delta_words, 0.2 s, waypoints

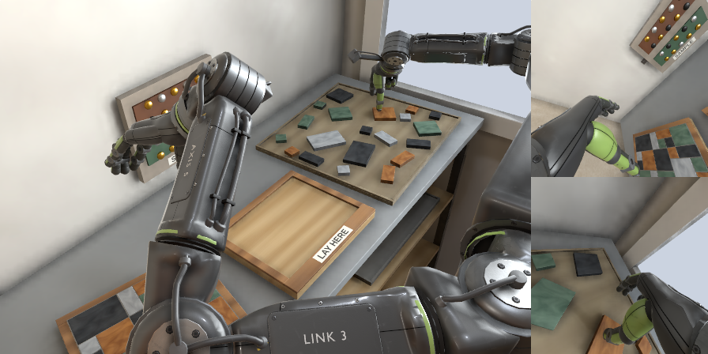R 285 663 1165, -1 100 -1, 6 1 100, 71, tips 15 4 124, 24 90 125, 6 90 125, -10 40 66, -22 39 59. L -186 426 531, -29 95 -15, 79 15 -59, 96, tips 15 12 123, 21 -106 124, 4 -106 125, -13 -107 122, -28 -104 102. Base. Camera 701, -3 63 78, 100 5 0

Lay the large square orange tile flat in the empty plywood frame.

R right 3 up 4 near 8 close 1t500500500i500500500m500500500r500500501l500500500 L right 0 tipright 1 B500500500
